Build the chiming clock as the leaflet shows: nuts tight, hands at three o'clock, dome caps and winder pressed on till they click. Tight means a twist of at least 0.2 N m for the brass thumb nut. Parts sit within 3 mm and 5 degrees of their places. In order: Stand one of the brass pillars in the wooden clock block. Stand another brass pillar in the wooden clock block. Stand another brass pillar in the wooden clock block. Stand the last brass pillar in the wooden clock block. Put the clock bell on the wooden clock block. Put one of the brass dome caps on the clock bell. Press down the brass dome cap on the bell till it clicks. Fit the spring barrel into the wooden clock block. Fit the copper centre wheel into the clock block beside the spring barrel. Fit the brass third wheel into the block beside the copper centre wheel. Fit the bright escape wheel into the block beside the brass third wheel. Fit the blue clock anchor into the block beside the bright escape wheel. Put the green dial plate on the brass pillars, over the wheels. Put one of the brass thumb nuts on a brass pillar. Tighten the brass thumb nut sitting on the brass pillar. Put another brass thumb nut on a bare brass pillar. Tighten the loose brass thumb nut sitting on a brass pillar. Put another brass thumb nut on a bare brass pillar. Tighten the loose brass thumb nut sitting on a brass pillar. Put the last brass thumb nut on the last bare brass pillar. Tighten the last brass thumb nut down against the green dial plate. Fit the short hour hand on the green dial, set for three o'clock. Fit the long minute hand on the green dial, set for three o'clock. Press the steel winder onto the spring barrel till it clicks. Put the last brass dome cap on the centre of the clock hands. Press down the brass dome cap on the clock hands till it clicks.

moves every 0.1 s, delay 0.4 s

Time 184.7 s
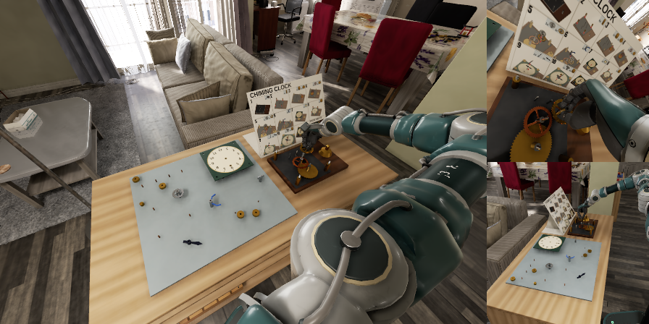C548 R569637396500600500486500599003t515537624i524556625m506555625r490542556l478541552e598553302 E451547

hold
hold
hold
R498500498
R497500498
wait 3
R499500498501500501500
R499501498503500502500
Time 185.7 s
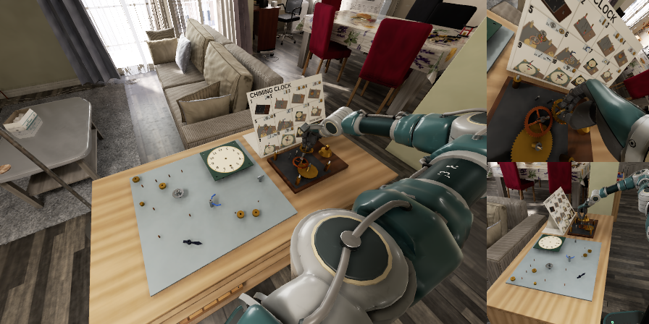C548 R569637396500600500486500599003t515537624i524556625m506555625r490542556l478541552e598553302 E451547

R500502497504500502500
R499501498504500502500
R499501498
R499501498501500501500
R499503499
R499505499
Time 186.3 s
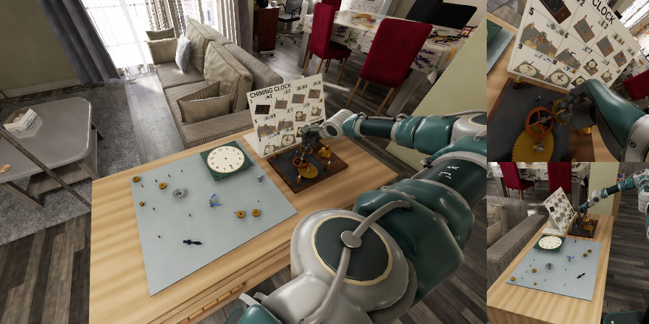C548 R569638395498600503486496599003t515537624i524556625m506555625r490542556l478541552e599553301 E451547

hold
hold
hold
Rt501507498
hold
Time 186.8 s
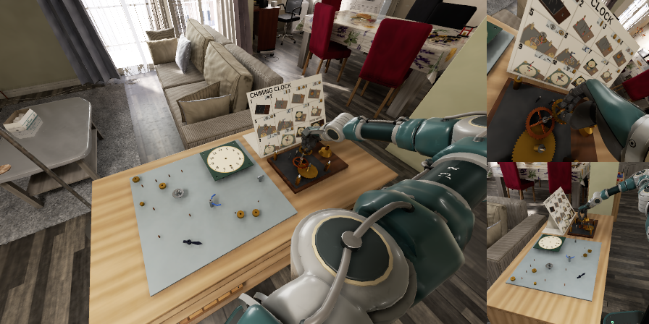C548 R569639395496600506486494599003t515537624i524556625m506555625r490542556l478541552e599553301 E451547

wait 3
R499497499
R499494499
R499494499
hold
hold
